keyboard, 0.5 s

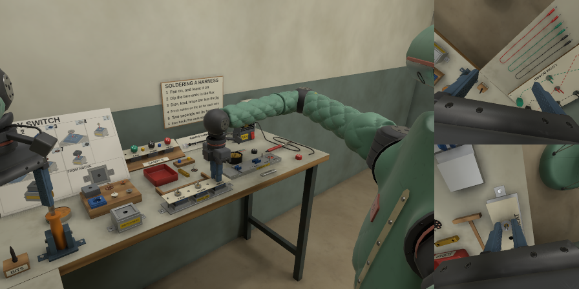R -6 478 898, -1 100 0, 58 0 -81, 20. L -329 273 373, 0 100 0, -31 0 -95, 110. Base. Camera 535, 0 37 93, 100 1 0

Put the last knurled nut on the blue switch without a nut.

R> e59 x20
